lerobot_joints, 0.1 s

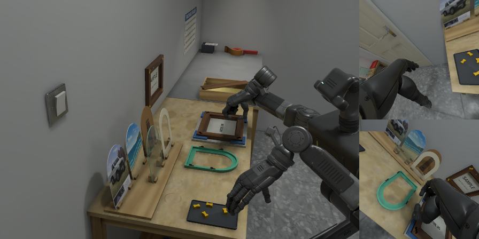R joints 106 75 -41 136 88 -115 68, 374 -323 182, 1 -3 -100, 96 -29 2, 13, tips 17 27 107, 18 66 107, 6 43 74, -10 40 66, -21 39 59. L joints 120 46 -73 103 -104 94 -127, 563 201 194, 0 0 -100, -100 0 0, 96, tips 15 12 123, 21 -106 124, 4 -106 125, -13 -107 122, -28 -104 102. Torso joints 128. Base. Camera 968 862 804, -26 -86 -43, -96 27 3
{"right_j1.pos": 105.7, "right_j2.pos": 75.2, "right_j3.pos": -41.3, "right_j4.pos": 136.2, "right_j5.pos": 87.6, "right_j6.pos": -115.3, "right_j7.pos": 68.2, "right_grip.pos": 13, "right_thumb_x.pos": 17.4, "right_thumb_y.pos": 26.5, "right_thumb_z.pos": 106.6, "right_index_x.pos": 17.7, "right_index_y.pos": 65.8, "right_index_z.pos": 107.5, "right_middle_x.pos": 6.1, "right_middle_y.pos": 43.1, "right_middle_z.pos": 74.0, "right_ring_x.pos": -10.0, "right_ring_y.pos": 39.9, "right_ring_z.pos": 65.6, "right_little_x.pos": -21.2, "right_little_y.pos": 39.5, "right_little_z.pos": 59.3, "left_j1.pos": 119.9, "left_j2.pos": 46.4, "left_j3.pos": -72.7, "left_j4.pos": 102.7, "left_j5.pos": -104.3, "left_j6.pos": 94.3, "left_j7.pos": -126.6, "left_grip.pos": 100, "left_thumb_x.pos": 15.1, "left_thumb_y.pos": 12.0, "left_thumb_z.pos": 123.1, "left_index_x.pos": 21.1, "left_index_y.pos": -105.6, "left_index_z.pos": 124.2, "left_middle_x.pos": 4.0, "left_middle_y.pos": -106.2, "left_middle_z.pos": 125.3, "left_ring_x.pos": -12.5, "left_ring_y.pos": -106.9, "left_ring_z.pos": 121.5, "left_little_x.pos": -28.1, "left_little_y.pos": -104.4, "left_little_z.pos": 102.2, "t1.pos": 127.8, "forward.pos": 0.0, "left.pos": 0.0, "turn_left.pos": 0.0}

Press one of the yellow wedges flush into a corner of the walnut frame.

{"right_j1.pos": 111.9, "right_j2.pos": 65.4, "right_j3.pos": -50.7, "right_j4.pos": 134.0, "right_j5.pos": 84.9, "right_j6.pos": -114.9, "right_j7.pos": 72.9, "right_grip.pos": 13, "right_thumb_x.pos": 17.2, "right_thumb_y.pos": 26.7, "right_thumb_z.pos": 105.6, "right_index_x.pos": 17.6, "right_index_y.pos": 64.3, "right_index_z.pos": 107.0, "right_middle_x.pos": 6.1, "right_middle_y.pos": 43.1, "right_middle_z.pos": 74.8, "right_ring_x.pos": -10.0, "right_ring_y.pos": 40.0, "right_ring_z.pos": 65.5, "right_little_x.pos": -21.0, "right_little_y.pos": 39.4, "right_little_z.pos": 59.1, "left_j1.pos": 119.9, "left_j2.pos": 46.4, "left_j3.pos": -72.8, "left_j4.pos": 102.6, "left_j5.pos": -104.3, "left_j6.pos": 94.3, "left_j7.pos": -126.6, "left_grip.pos": 100, "left_thumb_x.pos": 15.0, "left_thumb_y.pos": 12.0, "left_thumb_z.pos": 123.1, "left_index_x.pos": 21.1, "left_index_y.pos": -105.6, "left_index_z.pos": 124.2, "left_middle_x.pos": 4.0, "left_middle_y.pos": -106.2, "left_middle_z.pos": 125.3, "left_ring_x.pos": -12.6, "left_ring_y.pos": -106.9, "left_ring_z.pos": 121.5, "left_little_x.pos": -28.2, "left_little_y.pos": -104.4, "left_little_z.pos": 102.2, "t1.pos": 127.5, "forward.pos": -0.1, "left.pos": 0.0, "turn_left.pos": 0.0}
